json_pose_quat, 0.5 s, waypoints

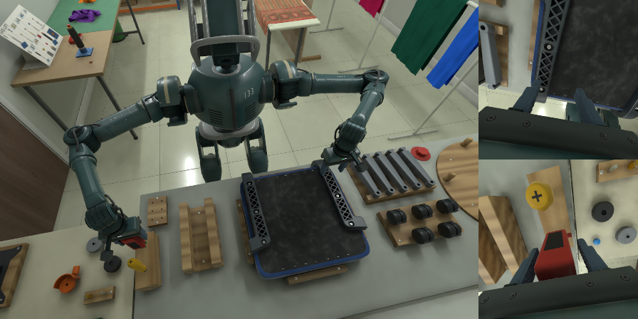R 463 -411 171, 0 1 -100, 7 -100 -1, 66. L 365 326 222, 0 0 -100, 1 -100 0, 60. Base. Camera 769 -77 968, -57 8 -82, 18 98 -3
{"right": {"position": [0.463, -0.411, 0.171], "rotation": [0.004, -0.999, -0.035, 0.001], "gripper": 0.066}, "left": {"position": [0.365, 0.326, 0.222], "rotation": [0.000, -1.000, -0.003, -0.001], "gripper": 0.060}, "base": [0.000, 0.000, 0.000]}

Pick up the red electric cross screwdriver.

{"right": {"position": [0.463, -0.410, 0.166], "rotation": [0.004, -0.999, -0.035, 0.000], "gripper": 0.026}}
